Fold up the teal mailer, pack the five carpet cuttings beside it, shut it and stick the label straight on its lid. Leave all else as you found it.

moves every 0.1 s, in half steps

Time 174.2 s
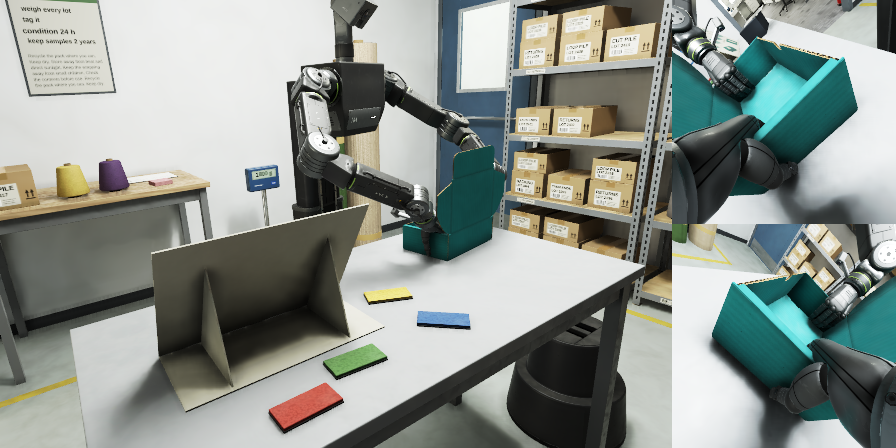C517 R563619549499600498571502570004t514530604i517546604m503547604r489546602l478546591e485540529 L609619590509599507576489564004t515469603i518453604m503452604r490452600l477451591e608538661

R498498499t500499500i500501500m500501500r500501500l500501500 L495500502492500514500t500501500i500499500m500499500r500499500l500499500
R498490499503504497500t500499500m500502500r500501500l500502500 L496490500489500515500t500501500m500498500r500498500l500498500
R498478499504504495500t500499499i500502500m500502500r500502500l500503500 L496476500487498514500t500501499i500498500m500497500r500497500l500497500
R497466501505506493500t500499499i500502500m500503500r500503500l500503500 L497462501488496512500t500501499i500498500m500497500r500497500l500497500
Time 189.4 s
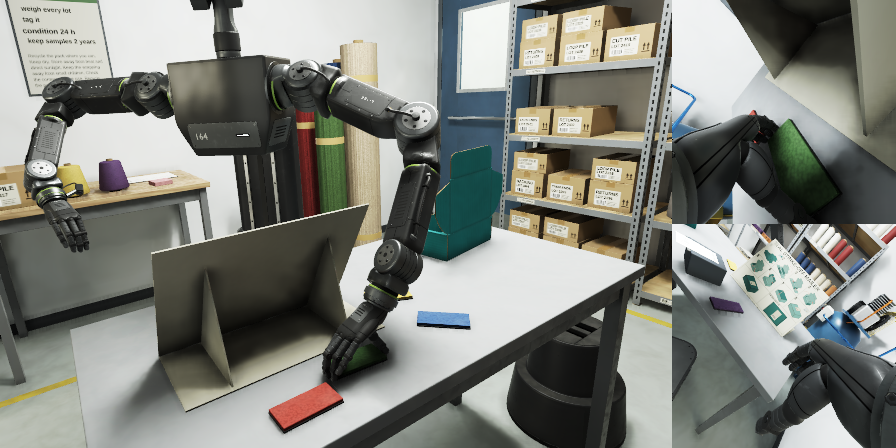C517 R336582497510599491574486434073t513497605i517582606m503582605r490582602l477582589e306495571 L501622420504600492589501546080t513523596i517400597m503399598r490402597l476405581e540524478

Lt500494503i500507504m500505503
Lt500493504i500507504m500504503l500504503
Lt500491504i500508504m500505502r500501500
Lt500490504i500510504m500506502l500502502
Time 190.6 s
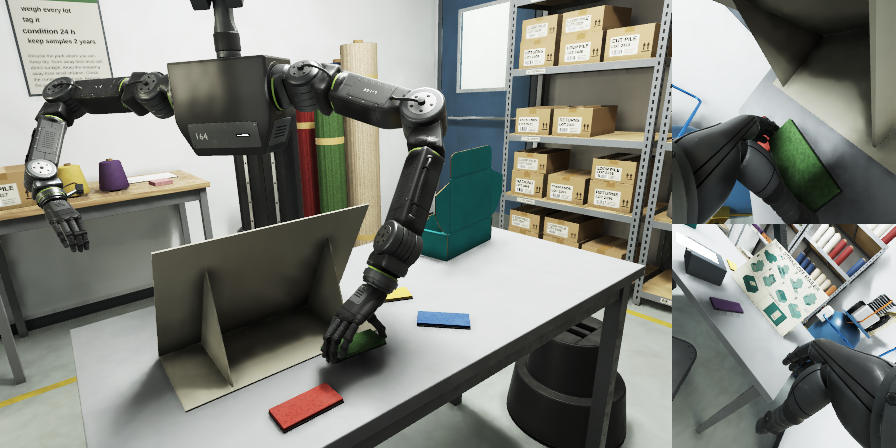C517 R336582497510599491574486434073t513497605i517582606m503582605r490582602l477582589e306495571 L501613420504600492589500546080t513519598i518401599m503401601r489402598l476412585e543517479

hold
hold
hold
L539498525500514500500
L576500546500530500500
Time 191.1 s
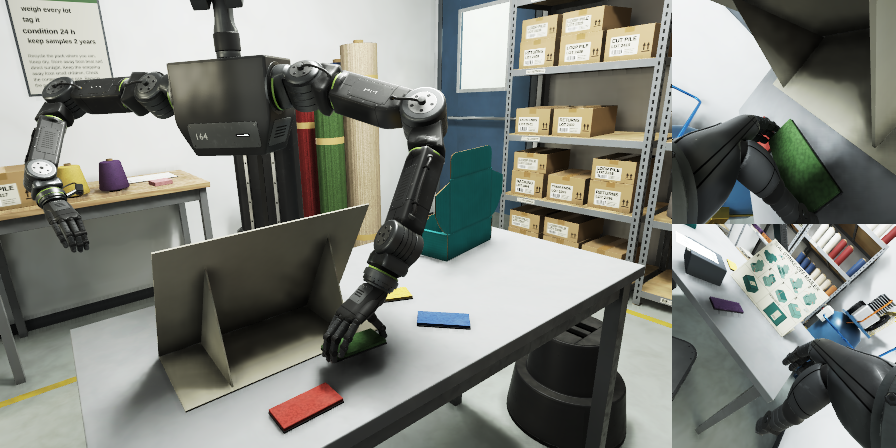C517 R336582497510599491574486434073t513497605i517582606m503582605r490582602l477582589e306495571 L502613420504600492589500545080t513519598i518401599m503401601r490403598l476412585e543516479

L606500563500540500500
L616500569500546500500
L617500572500546500500
L616502574500548500500
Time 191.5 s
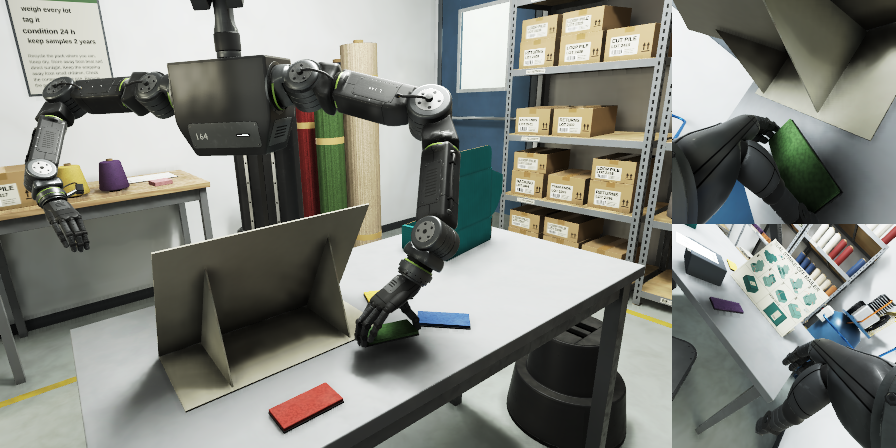C517 R336582497510599491574486434073t513497605i517582606m503582605r490582602l477582589e306495571 L519613430502600492597500523080t513519598i518401599m503401601r490403598l476412585e548515486

L610502577500548500500
L607502580500548500500
L604504583500548500500t498492502i499512504r501503501
L599506584500546500500
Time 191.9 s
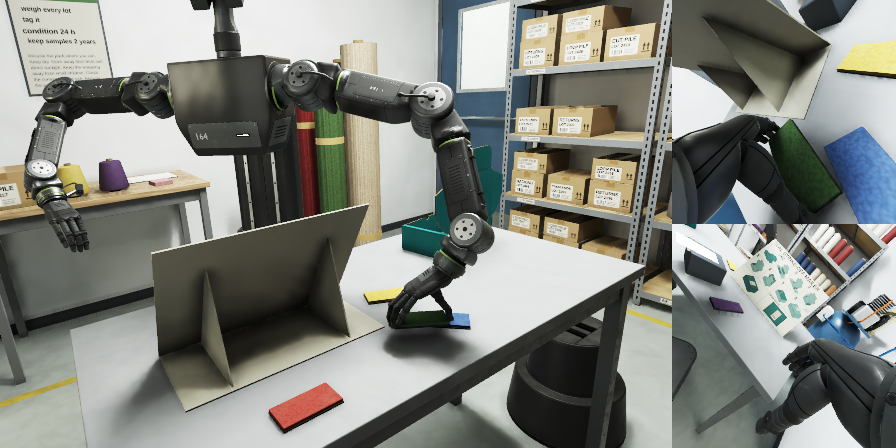C517 R336582497510599491574486434073t513497605i517582606m503582605r490582602l477582589e306495571 L536613442500600491600500497080t513519598i518401599m503401601r490403598l476412585e549514489

L582510572500540500500
L562516554503530499500
L536524533503518499500
L518528519
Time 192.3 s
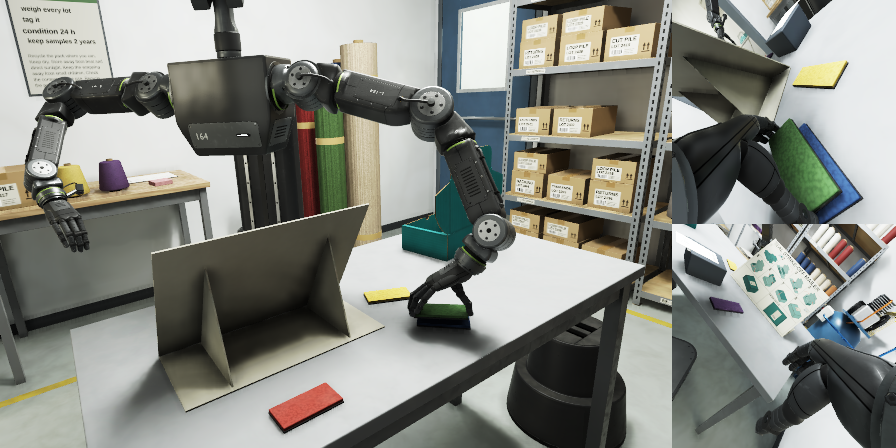C517 R336582497510599491574486434073t513497605i517582606m503582605r490582602l477582589e306495571 L547616451498600491598501479080t513519598i518401599m503401601r490403598l476412585e549517490

L507522509
L502512505
hold
hold
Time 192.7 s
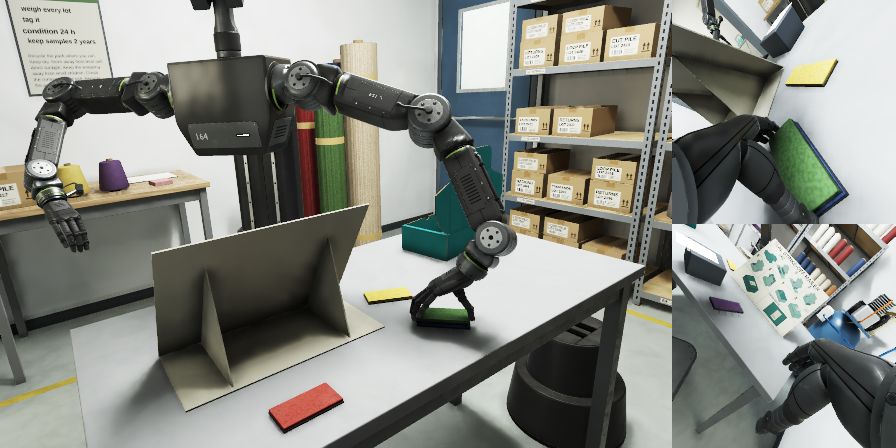C517 R336582497510599491574486434073t513497605i517582606m503582605r490582602l477582589e306495571 L548618452498600492597500477080t513519598i518401599m503401601r490403598l476412585e548520489

Lt498494502i499512505r501504502
hold
Lt499495502i499509504m500506502r501503501
Lt499498501i500503501m500502501r500501500
Lt500500499i500499500m500499500r500499499
Lt499501499i500498498m500498498r500498499l500498499
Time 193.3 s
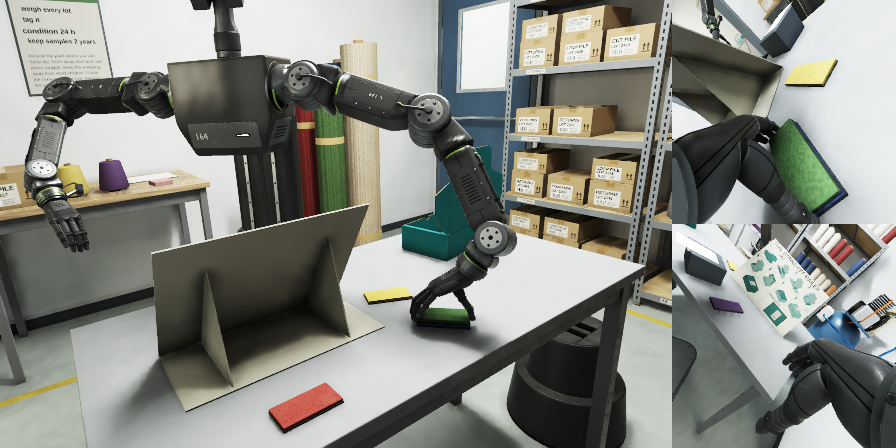C517 R336582497510599491574486434073t513497605i517582606m503582605r490582602l477582589e306495571 L548619452498600492597500478080t514520598i518400598m503400601r489403598l476412585e548520489

Lt499502499i500498498m500498498r500497498l500497498
Lt499502499i500498498m500498498r500497498l500497498
Lt499505497i500495496m500495496r500494496l500494495
Lt500510492i500491493m500491493r500492494l498487488
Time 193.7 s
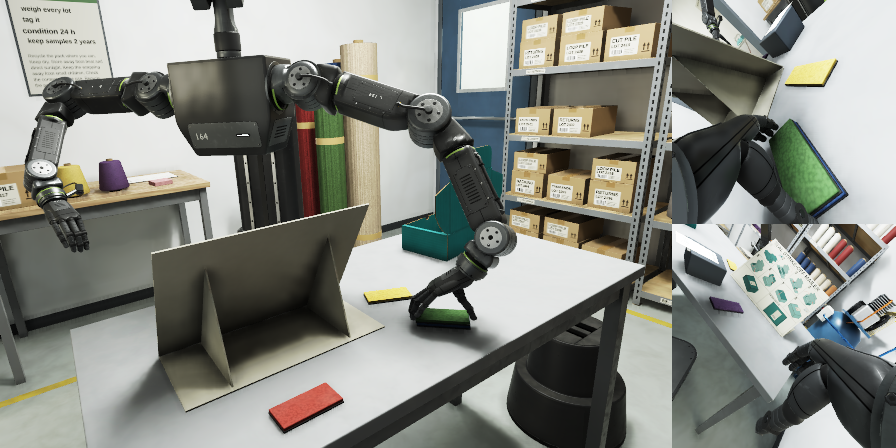C517 R336582497510599491574486434073t513497605i517582606m503582605r490582602l477582589e306495571 L548618452498600492597500478080t513523596i518397596m503397598r489399595l476408583e548520489

Lt500508493i500493494m500492493r500492494
Lr500493494
Lt500501498l499496495
hold
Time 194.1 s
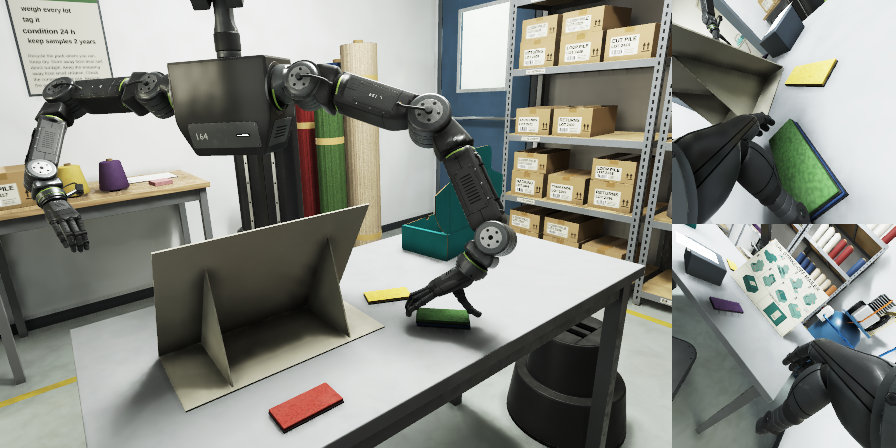C517 R336582497510599491574486434073t513497605i517582606m503582605r490582602l477582589e306495571 L548618452498600492597500478080t513531590i518390590m503389591r489390588l474396571e548520489

hold
hold
L499496502
L494476498500498500500
L489456491498492499500
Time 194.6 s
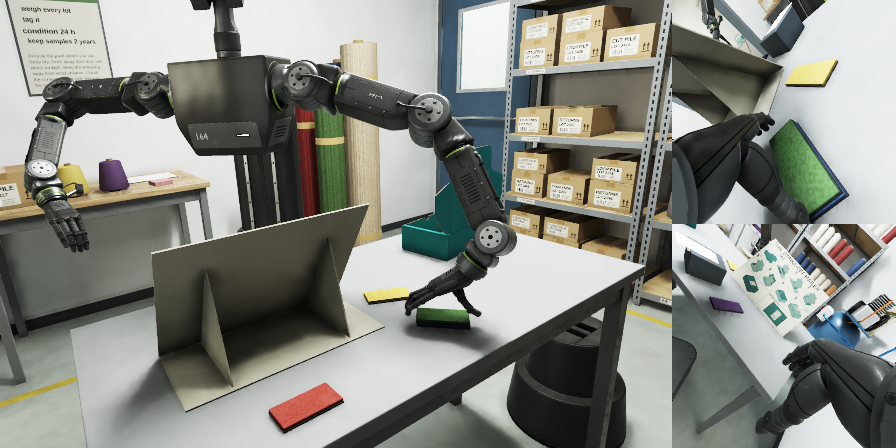C517 R336582497510599491574486434073t513497605i517582606m503582605r490582602l477582589e306495571 L548618452498600492597500478080t513531589i518390590m503389591r489389587l474394569e548519489

L469454471500480500500
L448466449500466500500
L431480433499456502500
L423488426499450502500
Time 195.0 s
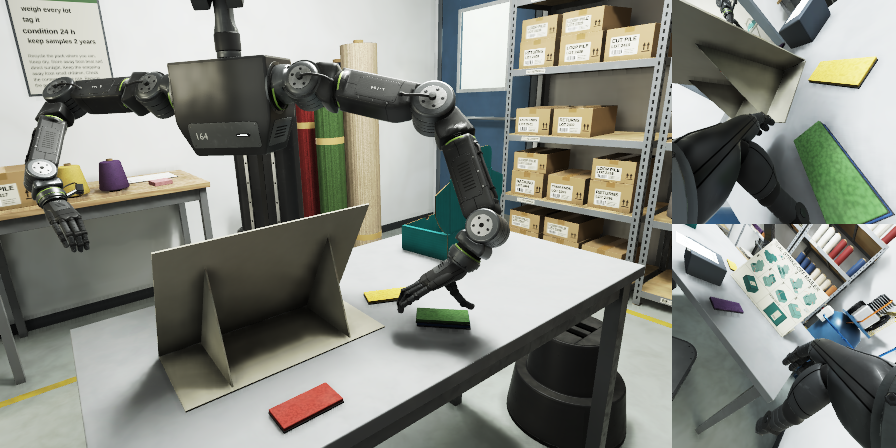C517 R336582497510599491574486434073t513497605i517582606m503582605r490582602l477582589e306495571 L542612445500600492600500492080t513531589i518390590m503389591r489389587l474394569e550513490

L421492425499450502500
L420492422499448502500
L417492423499448502500
L418492422497448501500
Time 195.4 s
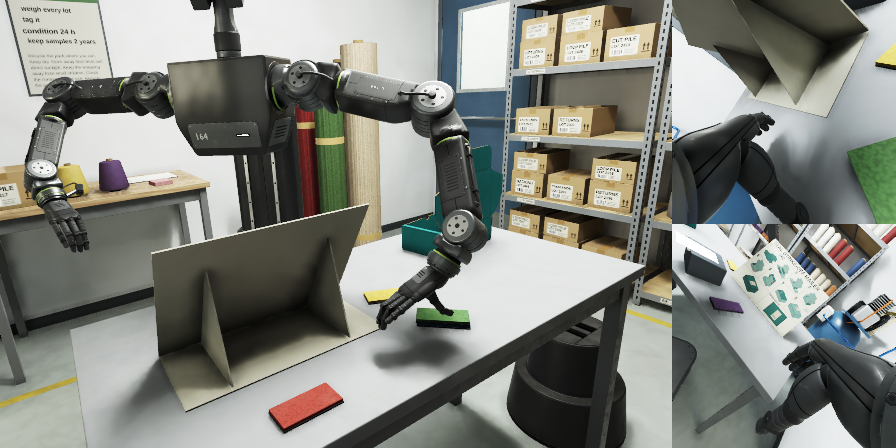C517 R336582497510599491574486434073t513497605i517582606m503582605r490582602l477582589e306495571 L529611433502600492598500520080t513531589i518390590m503389591r489389587l474394569e549514489

L416494423497452501500
L414494420497456501500
L409496418497462501500
L406496414498466499500
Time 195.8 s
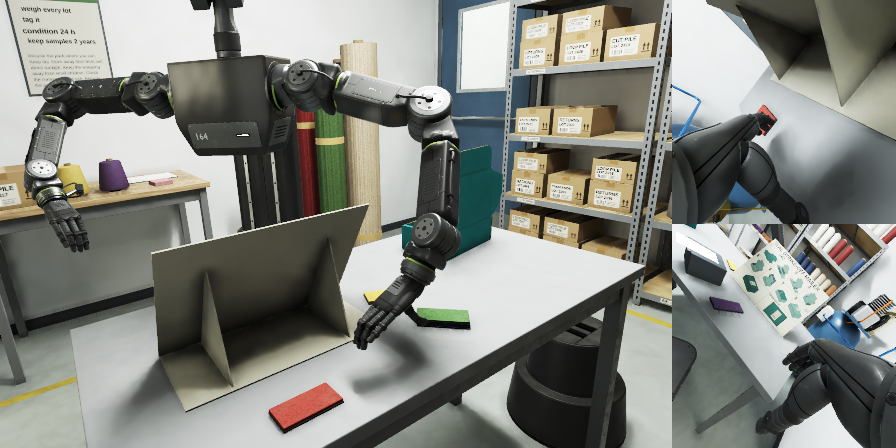C517 R336582497510599491574486434073t513497605i517582606m503582605r490582602l477582589e306495571 L516611421504600493590500544080t513531589i518390590m503389591r489389587l474394569e547517485

L398498413498474499500
L392500411497482501500
L389502409497490501500
L387504408
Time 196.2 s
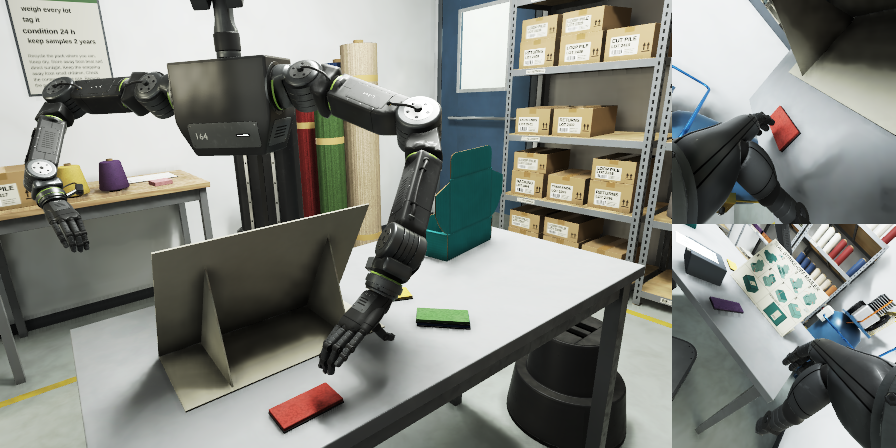C517 R336582497510599491574486434073t513497605i517582606m503582605r490582602l477582589e306495571 L500611407504600493584500554080t513531589i518390590m503389591r489389587l474394569e538522475

L385506408498498499500e406530419
L388506411
L417502434
hold
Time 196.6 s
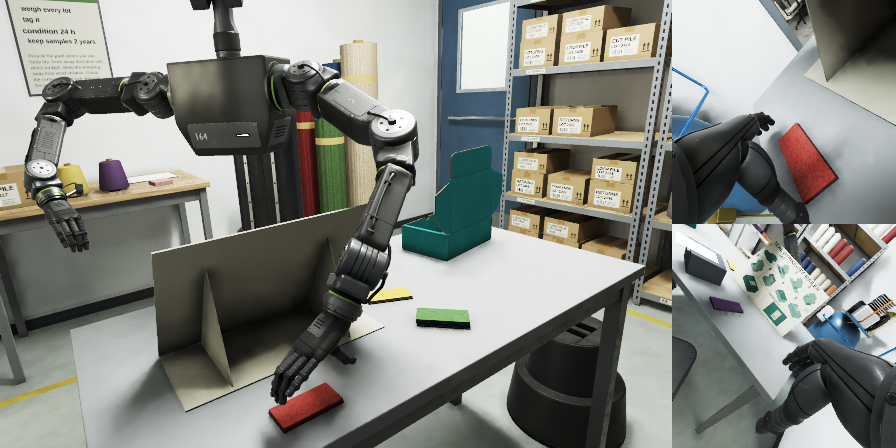C517 R336582497510599491574486434073t513497605i517582606m503582605r490582602l477582589e306495571 L482612393504600493583500555080t513531589i518390590m503389591r489389587l474394569e524526463

hold
hold
L499500502
hold
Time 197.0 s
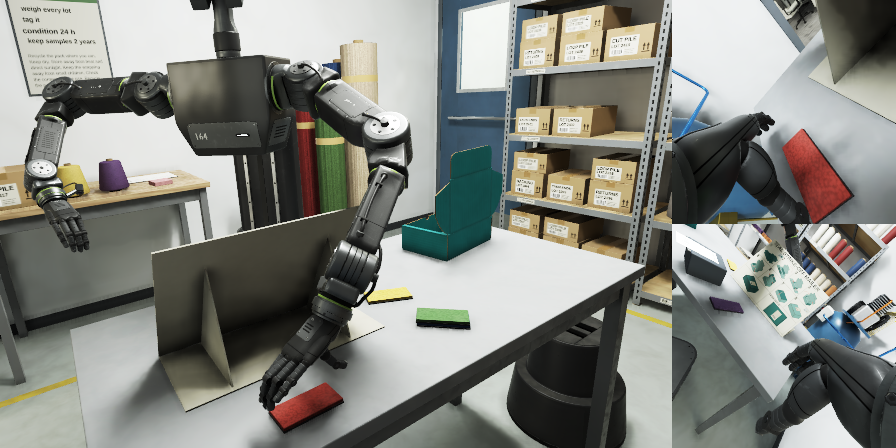C517 R336582497510599491574486434073t513497605i517582606m503582605r490582602l477582589e306495571 L480612391505600493583500555080t513531589i518390590m503389591r489389587l474394569e522527462

hold
Le495492491
Le493482486
Le492476483
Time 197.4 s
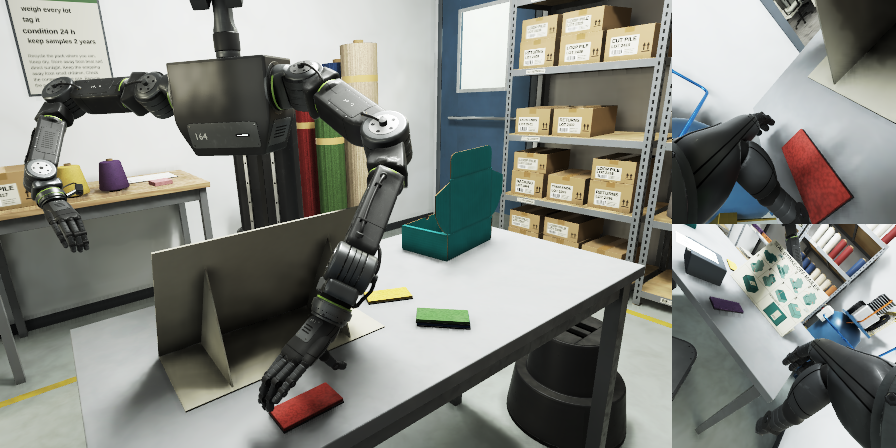C517 R336582497510599491574486434073t513497605i517582606m503582605r490582602l477582589e306495571 L480612391505600493584500555080t513531589i518390590m503389591r489389587l474394569e521526461

Le489476480
hold
L502498501
hold
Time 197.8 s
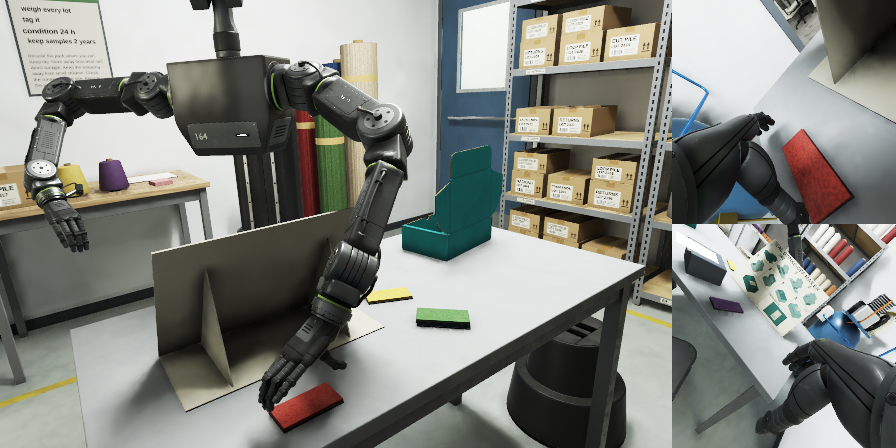C517 R336582497510599491574486434073t513497605i517582606m503582605r490582602l477582589e306495571 L480612391505600492583500555080t513531589i518390590m503389591r489389587l474394569e520523459

hold
hold
hold
L499524502497500497500
L499548502492500494500
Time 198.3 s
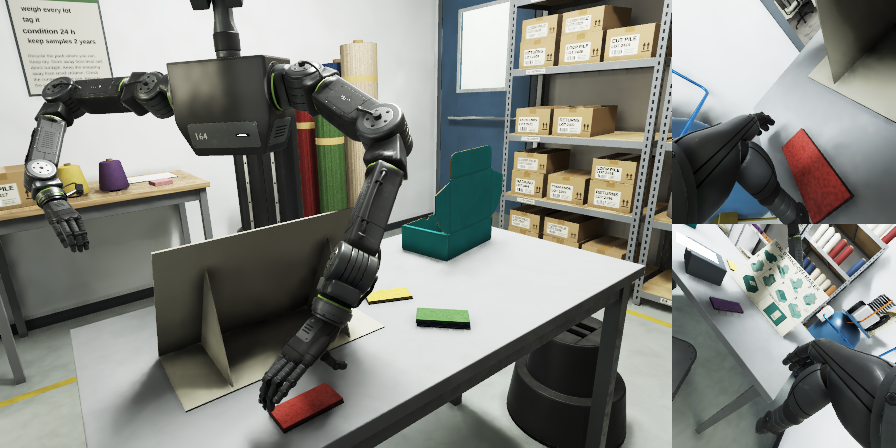C517 R336582497510599491574486434073t513497605i517582606m503582605r490582602l477582589e306495571 L480613391505600492584500555080t513531589i518390590m503389591r489389587l474394569e520523459

L499558502
L501552503
L501534503496500498500
L501518503
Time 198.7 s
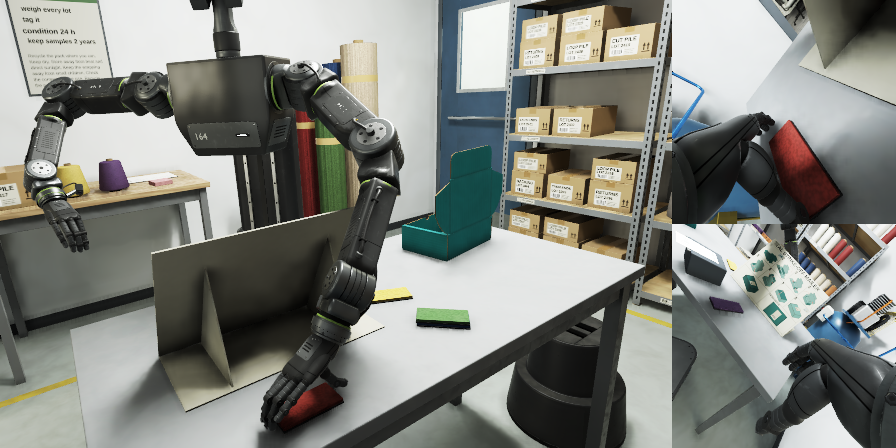C517 R336582497510599491574486434073t513497605i517582606m503582605r490582602l477582589e306495571 L480621391507599489584500555080t513531589i518390590m503389591r489389587l474394569e516530460

hold
hold
hold
Lt500498503i500503503m500503503r500502503l501502503
Lt500492507i500509507m500509507r500508507l502506507
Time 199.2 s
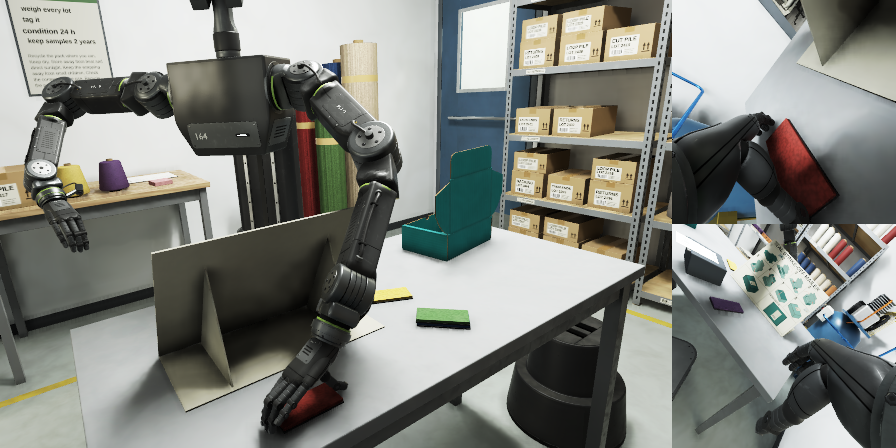C517 R336582497510599491574486434073t513497605i517582606m503582605r490582602l477582589e306495571 L480622391507599488584500555080t512531590i518390590m503390591r489390588l474395570e516531460

Lt500488509i500513509m500512509r500511509l502509510
Li500513509m500513509r500513509l502510510
Lt500497503i500504503m500503502r500506504l501505504
Lt500502498i500500499m500500498
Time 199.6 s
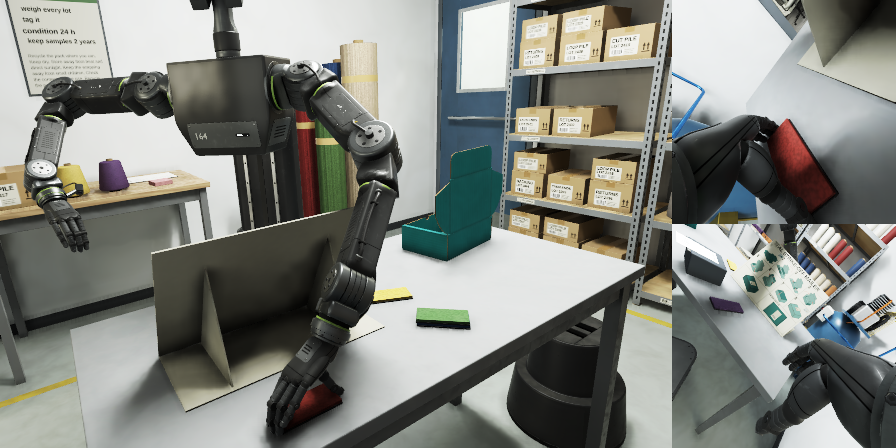C517 R336582497510599491574486434073t513497605i517582606m503582605r490582602l477582589e306495571 L479622391507599488584501555080t512523597i518400598m503399600r489401597l476405581e516531460

Lt500501498i500500499
Lt500497500i500505502m500503501l499500500
Lt500494503i500506503m500504502r500501501l499502501
hold
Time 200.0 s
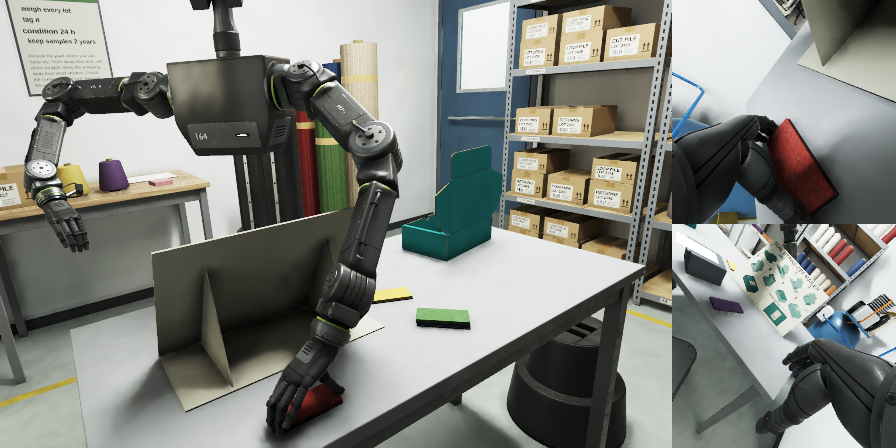C517 R336582497510599491574486434073t513497605i517582606m503582605r490582602l477582589e306495571 L480622391507599488584501555080t513524595i518401598m503399598r489401597l477408583e516531460

Lt500496502i500504502r500502501
Lr500503501
Li500505503m500503502r500504501
L501500503t500497502i499507503m500504502l500498499
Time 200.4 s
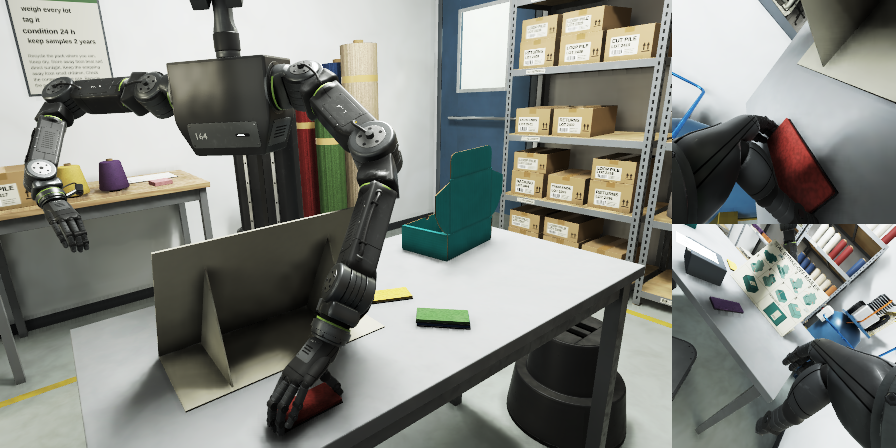C517 R336582497510599491574486434073t513497605i517582606m503582605r490582602l477582589e306495571 L480622391507599488584501555080t513521597i518400598m503400599r489402598l477411585e516531460

L502488501
L502476501t498496502i499509504m500505502r501502501
L500456500t497495502i500509504r501503501
L501442503e523440486
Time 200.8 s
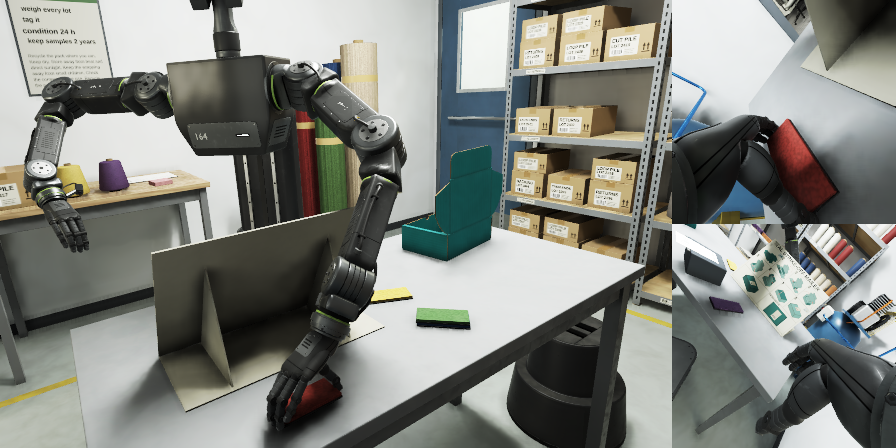C517 R336582497510599491574486434073t513497605i517582606m503582605r490582602l477582589e306495571 L480618391507599488584500555080t513520598i518400598m503401600r489402598l477409584e518528460

L501452503t497494502i500510504m501505501r501504502e517448490
L501470503e508468492
Le502488496
L501494503i499511504r501505502
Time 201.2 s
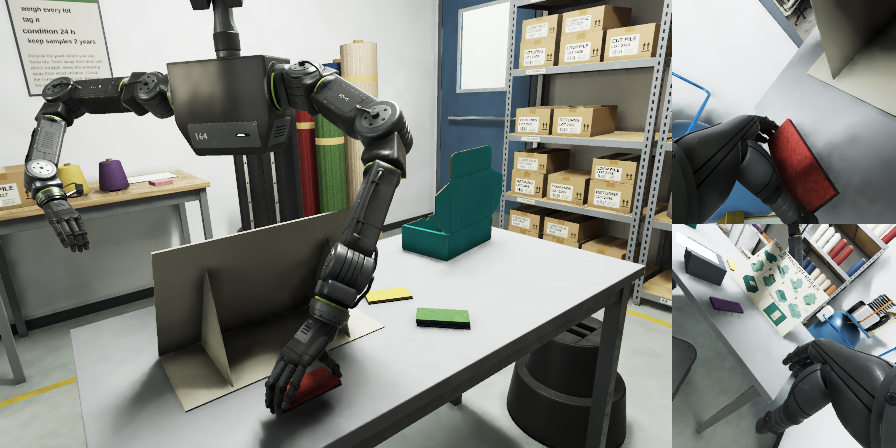C517 R336582497510599491574486434073t513497605i517582606m503582605r490582602l477582589e306495571 L480613391507599488583500555080t513520598i518401598m504401600r489402598l477409584e520521458

hold
hold
L533496534500508500500t498495501r501506502
L567496563500516500500
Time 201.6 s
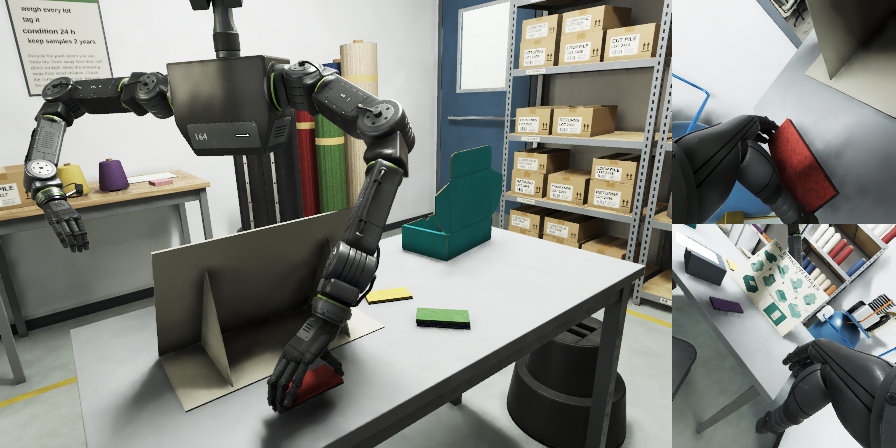C517 R336582497510599491574486434073t513497605i517582606m503582605r490582602l477582589e306495571 L482613393507599488585500553080t513519598i518401598m504401599r489403598l477409584e521521459

L595496588500522500500
L606494597500526500500
L609494601500526500500
L609494601500526500500t497497501i499513505m499506502r502502501
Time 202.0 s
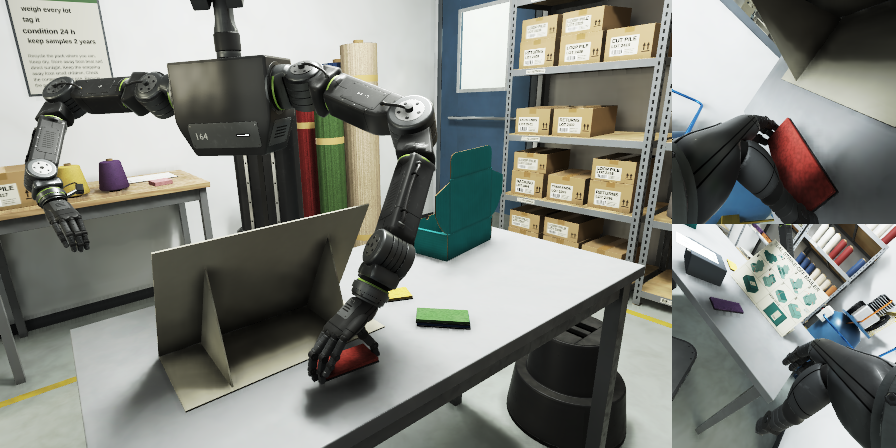C517 R336582497510599491574486434073t513497605i517582606m503582605r490582602l477582589e306495571 L498613408506599487591500542080t513519598i519400598m504400599r489406599l477409584e536520471

L609494601500528500500
L611494602500528500500
L611494602500528500500
L609494601500530500500i498513505r503503501
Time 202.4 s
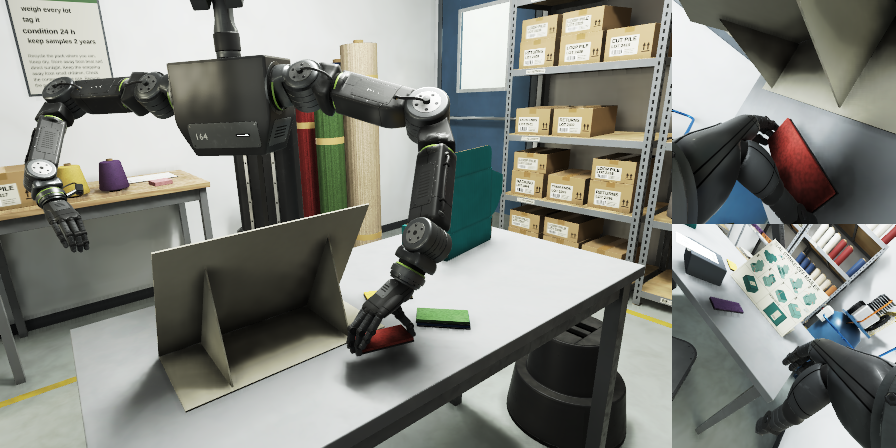C517 R336582497510599491574486434073t513497605i517582606m503582605r490582602l477582589e306495571 L515612423504599486596500528080t512519598i519401598m504400600r489406600l477409584e546517483

L606496597500532500500
L603496594502536501500
L601498591502540501500
L599500588502544501500
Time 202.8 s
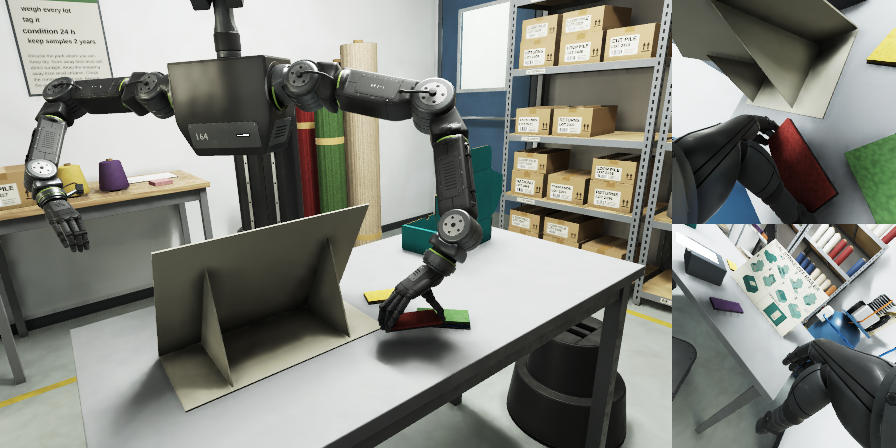C517 R336582497510599491574486434073t513497605i517582606m503582605r490582602l477582589e306495571 L531612438501599486600500508080t512519598i519401598m504401600r489406600l477409584e550512490

L598502587500546500500
L595504584500548500500t499497501i498514505m498506502
L581508571500542500500
L561514556500532500500
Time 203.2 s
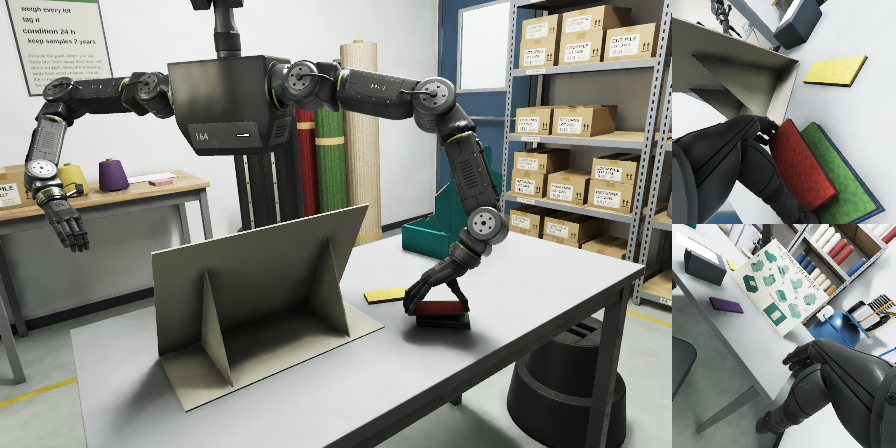C517 R336582497510599491574486434073t513497605i517582606m503582605r490582602l477582589e306495571 L545612450498599486599500484080t513520598i518401598m503401600r489406600l477409584e551512492

L537524535502520501500
L520528519
L509522510
L502512505501502498500
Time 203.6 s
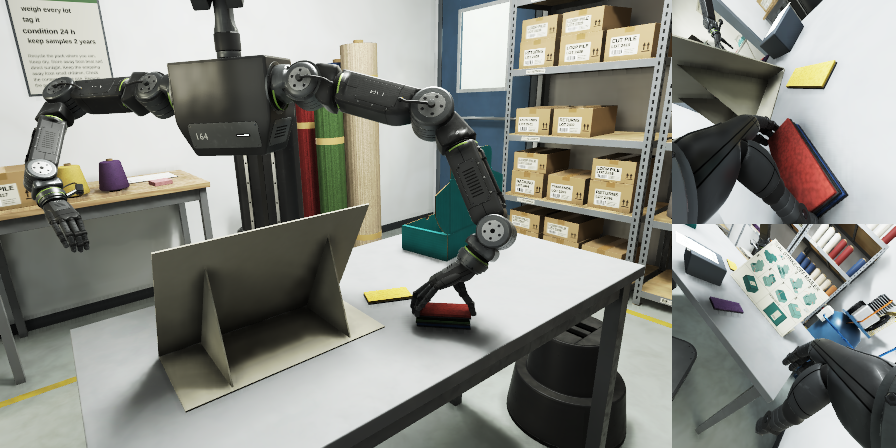C517 R336582497510599491574486434073t513497605i517582606m503582605r490582602l477582589e306495571 L549616453496599487597501478080t513520598i518401598m503401600r489406600l477409584e550516491

hold
hold
L499500502
Li498515505m499505501r503502501
Lt502497501i498511504m499504501r502501500
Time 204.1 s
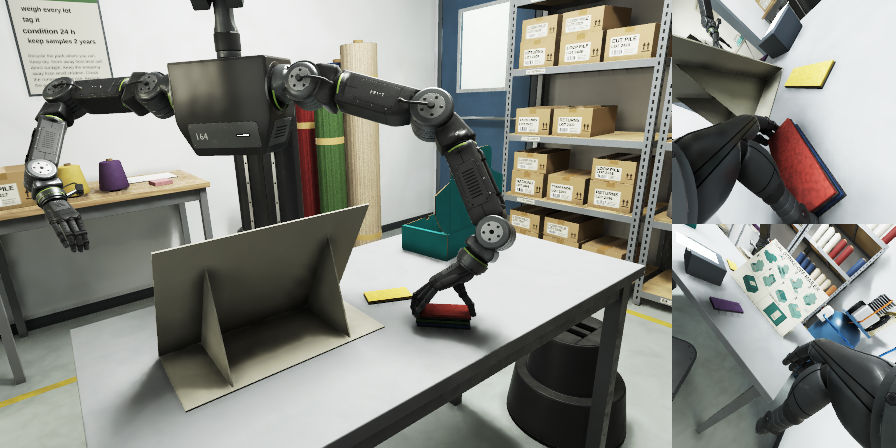C517 R336582497510599491574486434073t513497605i517582606m503582605r490582602l477582589e306495571 L549617453497599487597500477080t513520598i518401598m503401600r489406600l477409584e550517491

Lt499499501i499504502m500501501r501500500
Lt499500500i500499500m500499500r500499499
Lt498501499i500499499m500499499r500498499l500499499
Lt501502499i500498499m500498498r500498498l500498498
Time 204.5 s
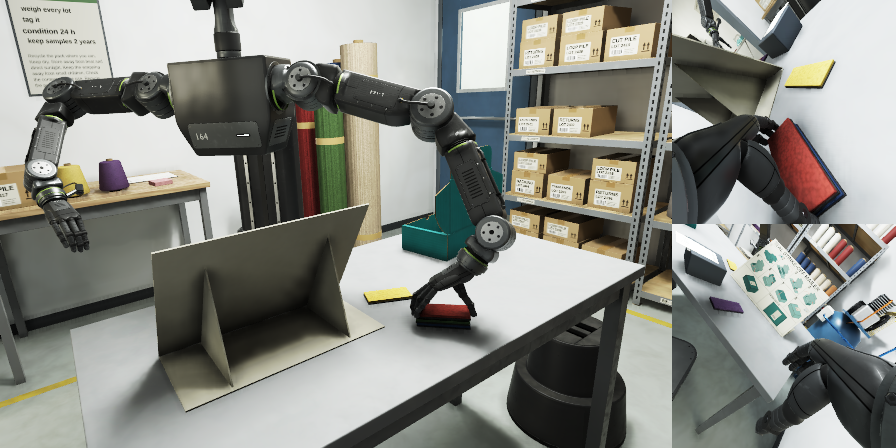C517 R336582497510599491574486434073t513497605i517582606m503582605r490582602l477582589e306495571 L549617453497599487597500477080t513521598i519399597m504399600r488405599l477409584e550517491

Lt500503498i500498498m500498498r501497498l500497498
Lt499506496i500495496m500494496r501495497l500493494
Lt499509492i499492493m500491492r501487491l498486487
Lt500506493
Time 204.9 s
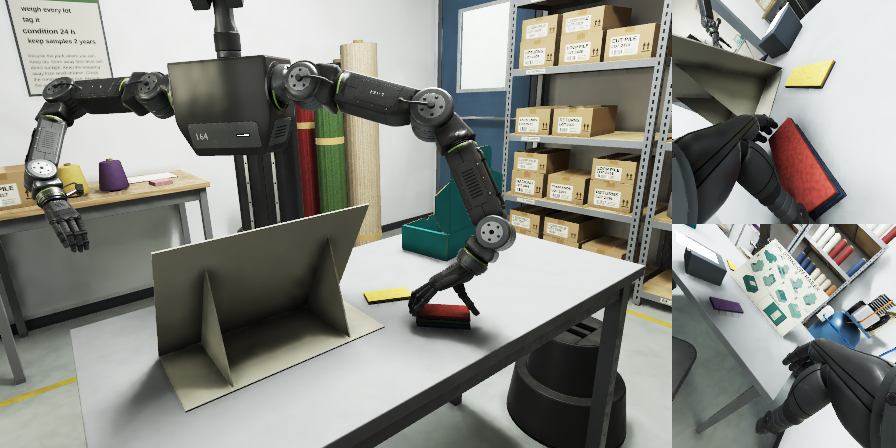C517 R336582497510599491574486434073t513497605i517582606m503582605r490582602l477582589e306495571 L549617453497599487597500477080t513528594i519394593m504394595r489399595l477404579e550517491

Lt500503496l498492492
Lt500501498r500495496l499496496
hold
hold
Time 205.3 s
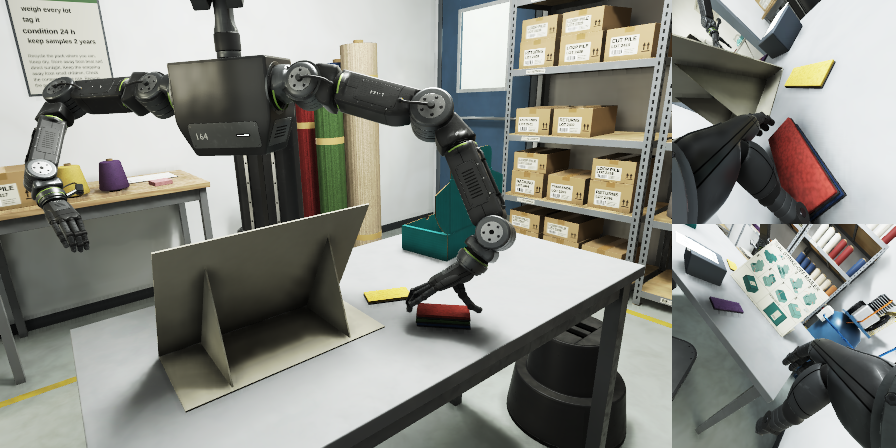C517 R336582497510599491574486434073t513497605i517582606m503582605r490582602l477582589e306495571 L549617453497599487597500477080t513531589i518390590m504389590r489389588l475396571e550517491

hold
L501494503
L501470503
L501446503
L499448502
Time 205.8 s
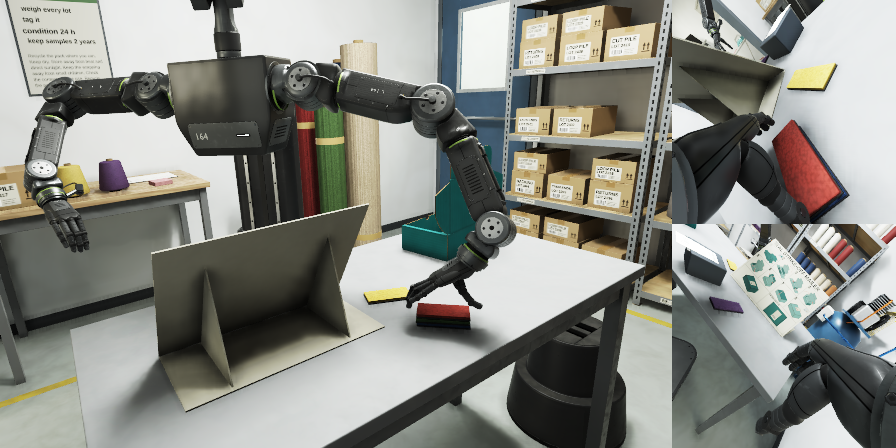C517 R336582497510599491574486434073t513497605i517582606m503582605r490582602l477582589e306495571 L549613453497599487597500478080t513531589i518390590m504389590r489389588l475396571e551513492

L499466502
hold
hold
hold
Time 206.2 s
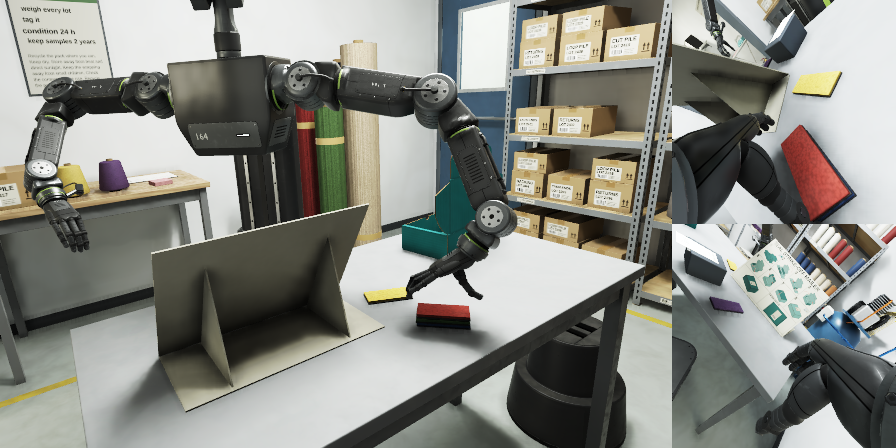C517 R336582497510599491574486434073t513497605i517582606m503582605r490582602l477582589e306495571 L549609453497599487597500477080t513531589i518390590m504389590r489389588l474396571e552510493

hold
hold
hold
Le502508510
hold
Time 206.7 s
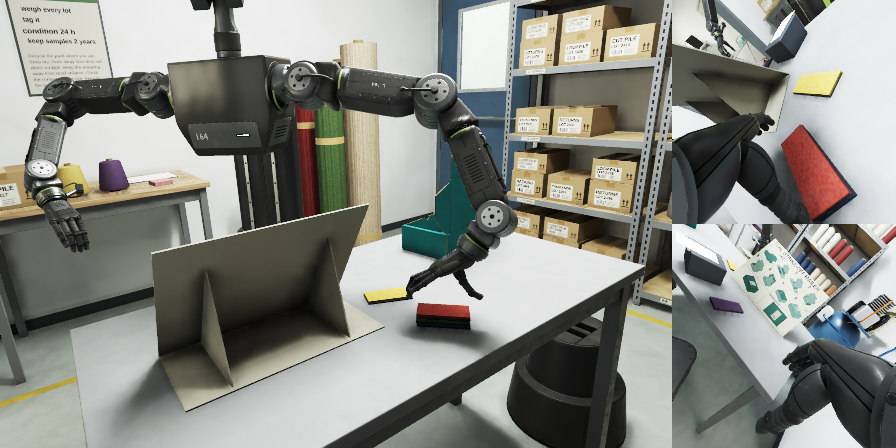C517 R336582497510599491574486434073t513497605i517582606m503582605r490582602l477582589e306495571 L549609453497599487597500477080t513531589i518390590m504389590r489389588l474396571e552510493

Le504510517
hold
Le504514521
Le503518523
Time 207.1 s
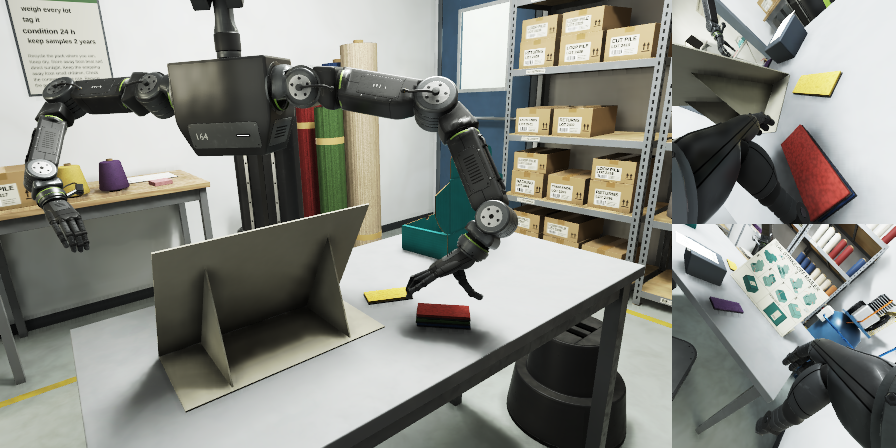C517 R336582497510599491574486434073t513497605i517582606m503582605r490582602l477582589e306495571 L549609453497599487597500477080t513531589i518390590m504389590r489389588l474396571e553511495

Le503522528
Le503526529
Le502534536
Le499542543
